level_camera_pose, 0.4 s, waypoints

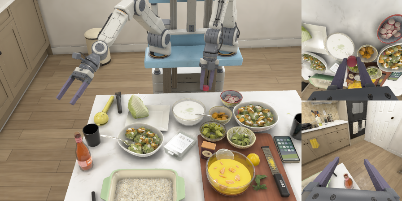R -371 687 907, -51 42 -75, -77 17 62, 80. L 213 847 1161, -12 96 -25, 98 14 10, 30. Camera 1035, -4 62 79, 100 6 0
R407672477449542425423517562080 L553712540488596475598514510030

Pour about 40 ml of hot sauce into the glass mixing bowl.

R415697468434545440439515578080 L577704536494592462589522539025
